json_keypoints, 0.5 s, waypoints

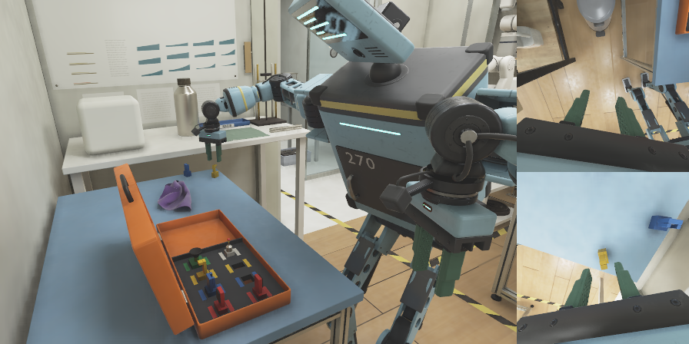R 219 -707 887, -1 0 -100, 41 -91 0, 39. L 421 302 998, 0 0 -100, -50 -87 0, 44. Base. Camera 832 462 1293, -55 -76 -34, -80 59 -3
{"right": {"points": [219.7, -706.7, 1006.7, 206.6, -680.3, 886.7, 230.9, -733.8, 886.6]}, "left": {"points": [420.7, 302.3, 1118.2, 405.0, 274.6, 998.1, 437.0, 330.0, 998.2]}, "base": [0.0, 0.0, 0.000]}

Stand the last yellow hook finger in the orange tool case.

{"right": {"points": [221.5, -706.4, 949.1, 209.2, -680.8, 828.9, 232.7, -734.7, 829.4]}, "left": {"points": [420.9, 302.0, 1118.1, 405.2, 274.3, 998.1, 437.2, 329.8, 998.2]}, "base": [-0.1, 0.0, 0.000]}
